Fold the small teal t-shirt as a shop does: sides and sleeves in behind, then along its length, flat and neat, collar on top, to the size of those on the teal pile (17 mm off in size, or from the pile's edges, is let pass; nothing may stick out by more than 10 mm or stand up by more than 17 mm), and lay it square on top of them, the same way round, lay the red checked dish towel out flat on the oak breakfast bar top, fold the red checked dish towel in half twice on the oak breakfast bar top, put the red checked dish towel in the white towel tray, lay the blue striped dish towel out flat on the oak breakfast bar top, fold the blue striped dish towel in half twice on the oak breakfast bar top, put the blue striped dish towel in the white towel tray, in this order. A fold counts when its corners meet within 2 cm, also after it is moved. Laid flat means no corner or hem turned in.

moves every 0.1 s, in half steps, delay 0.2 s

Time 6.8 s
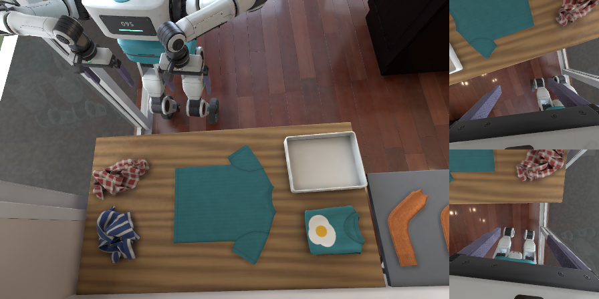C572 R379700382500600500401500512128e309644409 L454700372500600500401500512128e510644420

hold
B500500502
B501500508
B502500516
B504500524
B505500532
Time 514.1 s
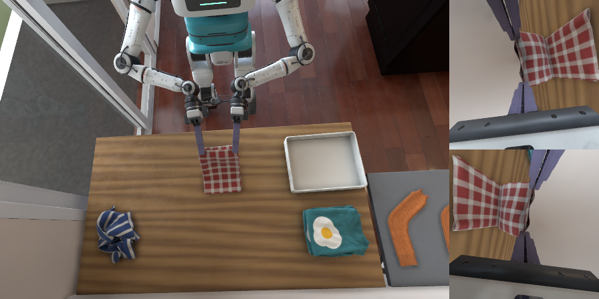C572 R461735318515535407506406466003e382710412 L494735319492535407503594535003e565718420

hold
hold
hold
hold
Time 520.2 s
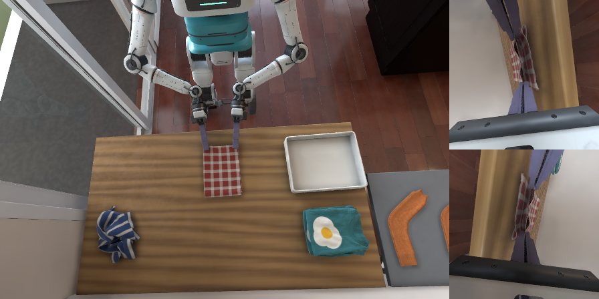C572 R460768333515534407506406466003e384725425 L494768334492535407503594535003e563731434

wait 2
R500504502502500500500 L500504502502500500500
R501508504504500499500 L501510506504500499500
R501510506506500501500 L500512508504500499500
R501510506 L500510508504500499500
L501506504
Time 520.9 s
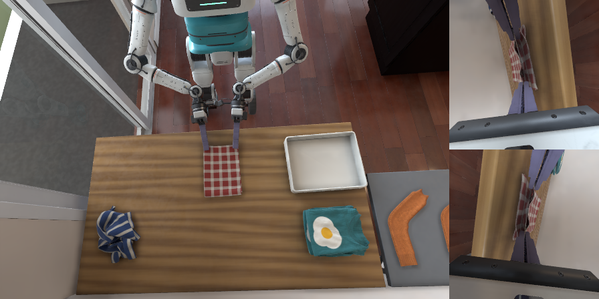C572 R460769333515536408506407464003e384725425 L494769335492536407503593536003e563731435

R500502502 L500502502
hold
L500500500
R500500500500500500510 L500500500500500500510
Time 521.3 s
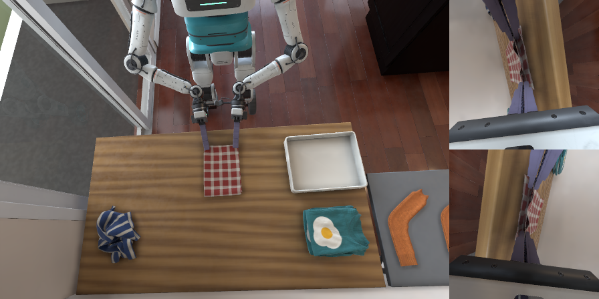C572 R460770334515537408506407463003e384725425 L494770336492538408503593537003e563731435

R500496498500500500508 L500496498500500500508
R499492496502500500519 L499492496500500500519
R501490496 L499490496
R501490496 L501490496
L502494498
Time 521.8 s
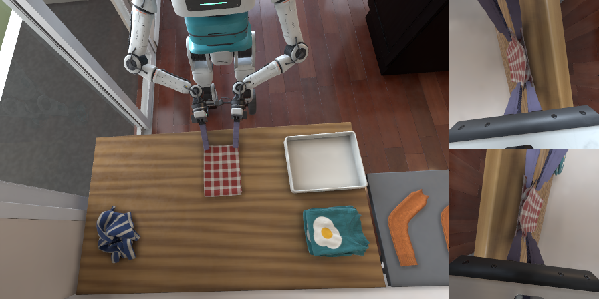C572 R460769334515538409506408462013e383725424 L494769336492537408503593537013e563731434

R500498500 L500498500
R500498510 L500500508
R498498519 L498500519
R497500523 L499498523
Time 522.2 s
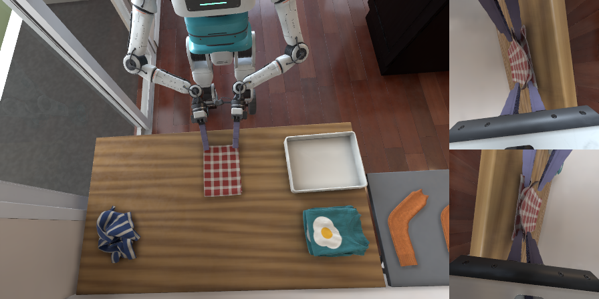C572 R461768333515538409506408462011e383725424 L494768335492537408503593537022e564731434

R499498523e495500503 L499498523
R499498523e495500503 L499498523
R498494521e495500505 L499496523
R499478523 L499478523
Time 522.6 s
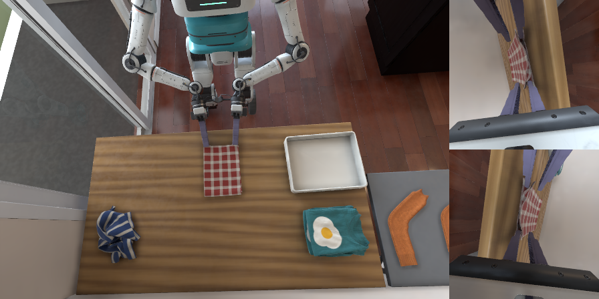C572 R460767339515538409506408462022e381725426 L493768340492538408503593537022e565732437

R499460523 L499460523
R498452521 L498450521
R500452518 L500452518e511490493
R499472513 L500472510
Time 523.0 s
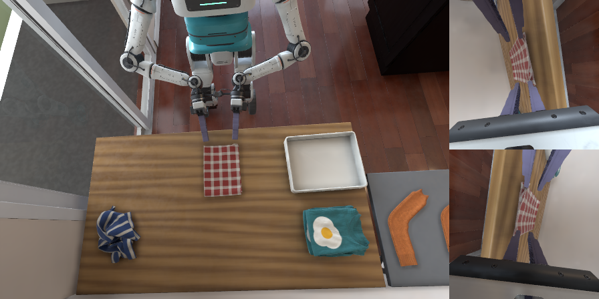C572 R460763343515538409506408462022e379724427 L493763345492537408503593537022e567731438

R501492504 L501492504
hold
L500500500
R500500500 L500502498502500500497
